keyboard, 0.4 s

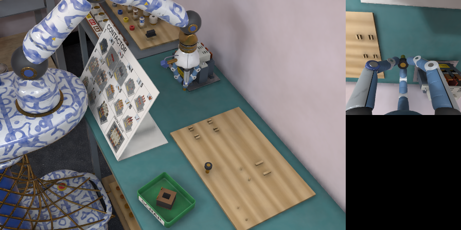R 89 1023 1131, 0 100 -1, -1 1 100, 19, tips 0 -18 146, 15 8 146, -15 8 146. Base. Camera 2006, 3 73 68, 100 -4 0

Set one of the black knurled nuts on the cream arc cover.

> a5 r19 w105 q42 x15
